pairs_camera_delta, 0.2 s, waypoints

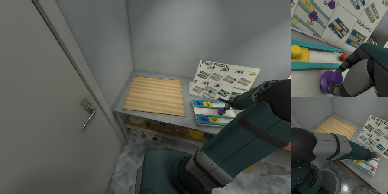R 578 92 713, 0 65 76, 74 -51 43, 13, tips 15 26 124, 15 64 126, 7 45 65. Base. Camera 678, 0 -65 -76

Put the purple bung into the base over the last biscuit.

position x=+2 y=+6 z=+8 grip=-13 thumb thumb_x=+1 thumb_y=+8 thumb_z=-2 index index_x=+1 index_y=-7 index_z=-2 middle middle_x=+0 middle_y=+0 middle_z=+0 | base forward=+0 left=+0 turn_left=+0.0
